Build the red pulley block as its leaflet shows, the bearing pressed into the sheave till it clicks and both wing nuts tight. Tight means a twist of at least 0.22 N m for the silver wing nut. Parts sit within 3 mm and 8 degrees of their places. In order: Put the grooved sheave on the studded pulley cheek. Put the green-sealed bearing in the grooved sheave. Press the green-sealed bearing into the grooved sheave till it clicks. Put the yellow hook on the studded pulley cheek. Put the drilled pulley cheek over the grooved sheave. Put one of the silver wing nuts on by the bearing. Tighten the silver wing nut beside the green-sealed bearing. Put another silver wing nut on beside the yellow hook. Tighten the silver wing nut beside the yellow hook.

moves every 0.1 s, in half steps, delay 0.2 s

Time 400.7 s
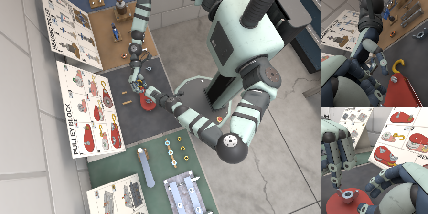C572 R480722344550564442436483425018t513524604i520555605m505555605r492534555e491654443 L491717334479596518573528438000t518463568i515460604m505464563r492466556e557641263

R500536507r500500501 L502530494
R501532506 L501526498
R503522502 L503522500
R502518501 L502516501i500499500
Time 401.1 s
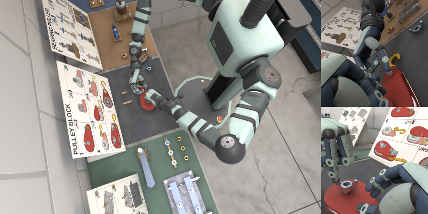C572 R480728345551564443437483425019t513524604i520555605m506555605r492534556e491659442 L491722333479596518573528438000t518463568i515462604m505464563r492466556e556644262

R502520501t498499500
R502522501m499500501 Li500499500
Rt496498500 Li500499500
R503520502t494498500
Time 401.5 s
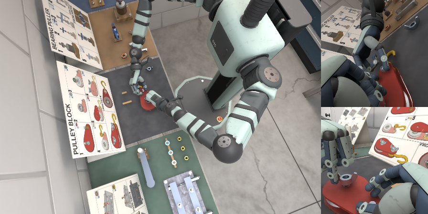C572 R480731345551563442437481425019t516524604i520556605m506555604r492534556e491661441 L491726333479596518573528438000t518464568i515463604m505464563r492466556e555647263

Rt494498500m499501502 Li500499500
Rt493498500
Rt496502500i500499500m499500501 Li500499500
Rt497508498i499497499m499498500r500500498
Rt498513496i499494499m499495499
Rt498510497i499496499m499496499r500500497 L500500497
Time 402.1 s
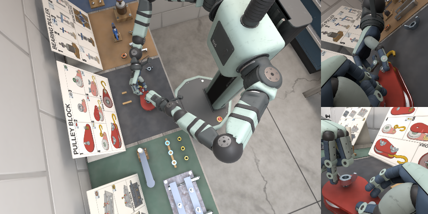C572 R480731345551563441437481425019t516524604i520555605m506554604r492534556e491662441 L491726333479596518573528438000t518464568i515463603m505464563r492466556e555647263

Rt498504499
Rt496490502i501505501m499502502r500500502
Rt495488503m499502503
Rt495487502 L501500498
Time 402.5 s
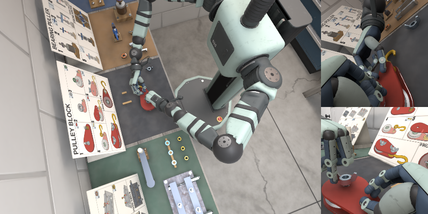C572 R480731345550563441437481425008t516532602i519550604m506554603r492534553e491662440 L491726332479596518573528438000t518464568i515463603m505464563r492466556e555647263

Rt494488502m499503503 L508500483
Rm499504503 L512498464
Rt493489501 L501498456e529502482
Rm498505503 L485500461e514506491
